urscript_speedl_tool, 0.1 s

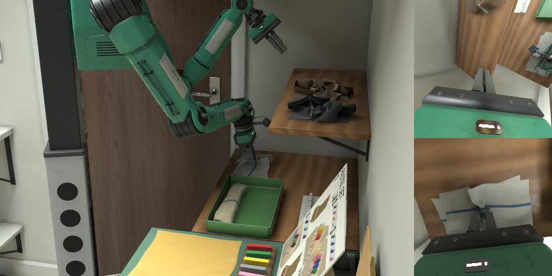R 161 803 1886, 25 97 -5, -24 1 -97, 12. L 258 396 1919, 66 74 -16, -72 68 13, 4. Base. Camera 1629, 0 35 94, 100 1 0

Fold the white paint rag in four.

speedl(in_tool([0.023, -0.001, -0.069, 0.05, 0.05, 0.01]), a=5) # right
rq_move(237) # right
speedl(in_tool([0.000, 0.000, 0.000, 0.00, 0.00, 0.00]), a=5) # left
rq_move(239) # left
set_base([0.000, 0.000, 0.00])
